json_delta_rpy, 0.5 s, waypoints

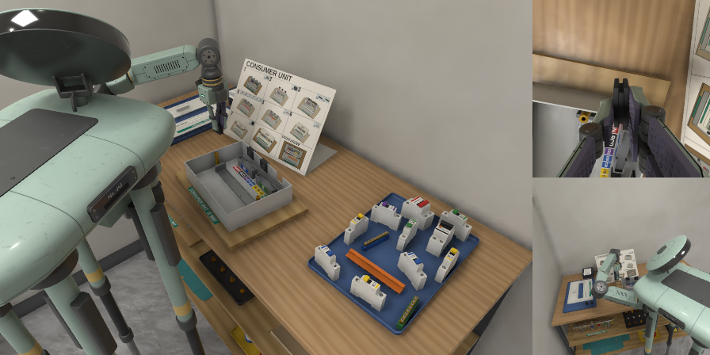R 621 -49 159, 0 0 -100, 89 -45 0, 13. Base. Camera -374 -603 829, 72 28 -63, 34 -94 -4

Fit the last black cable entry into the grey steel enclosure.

{"arm": {"position": {"x": 0.1, "y": 0.5, "z": -0.2}, "grip": 0.06}, "base": {"forward": -13.6, "left": -23.7, "turn_left": -1.8}}
